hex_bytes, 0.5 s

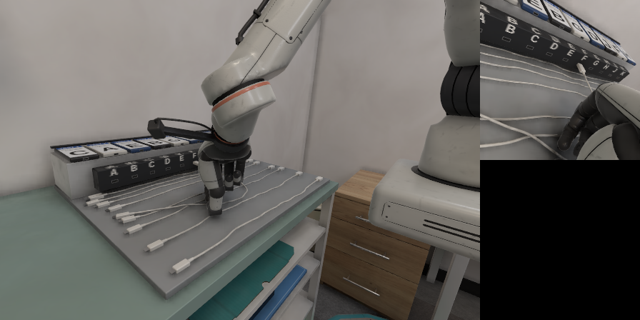R -52 245 474, -1 100 7, -21 -7 98, 3, tips 23 49 154, 25 85 156, 9 62 105, -14 57 94, -31 55 85. Base. Camera 254, 1 27 96, 100 -5 0

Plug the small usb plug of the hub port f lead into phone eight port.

800800800800800800FD57FE7CA80680A7A6809800800800800800800800800800800800800
